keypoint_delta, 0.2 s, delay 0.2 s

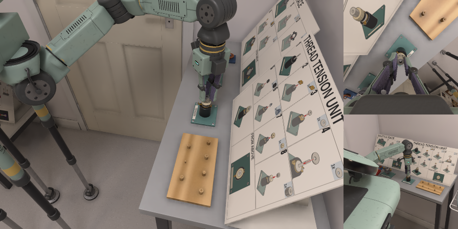R 96 443 533, 0 100 0, -89 0 -45, 17. Camera 529, -1 70 71, 100 2 0

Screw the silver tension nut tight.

R500499500496500496504500504
